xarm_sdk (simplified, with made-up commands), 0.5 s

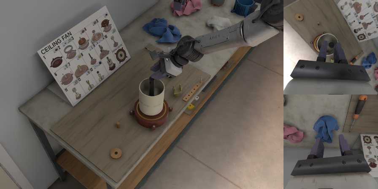R 60 -56 247, 0 0 -100, 67 74 0, 45. L 339 394 299, 59 -27 -76, -22 -96 17, 22. Base. Camera 615 1105 1105, -19 -60 -78, -96 30 0
right.set_servo_cartesian([60.1, -55.7, 247.4, 179.9, 0.2, 137.8])
right.set_gripper_position(409)
left.set_servo_cartesian([339.2, 394.3, 298.5, 167.3, -38.6, -4.7])
left.set_gripper_position(199)
base.move(0.0, 0.0, 0.0)

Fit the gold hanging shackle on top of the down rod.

right.set_servo_cartesian([60.4, -55.9, 247.8, 179.8, 0.2, 137.7])
left.set_servo_cartesian([281.3, 358.4, 248.6, 159.8, -15.4, 29.8])
left.set_gripper_position(484)
